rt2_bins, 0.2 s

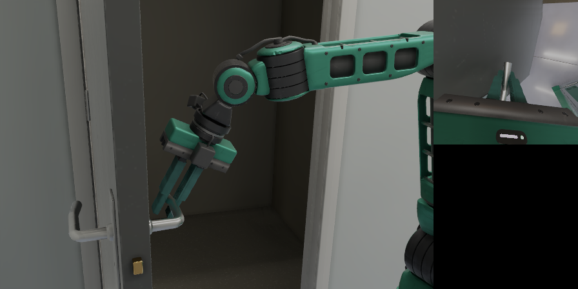R 719 332 1125, 40 24 -88, -55 -71 -44, 18. Camera 234 914 1496, 51 -80 -31, -84 -54 1

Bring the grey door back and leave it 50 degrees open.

0 110 96 128 127 126 140 228
